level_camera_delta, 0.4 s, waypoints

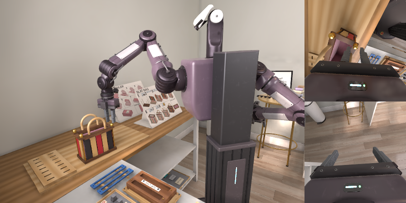R 711 548 1198, 48 73 49, 71 0 -70, 110. L -247 351 908, 0 100 0, 91 0 -42, 29. Base. Camera 542, -2 27 96, 100 6 0

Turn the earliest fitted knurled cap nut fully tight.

R500500500 L502519503500500500500
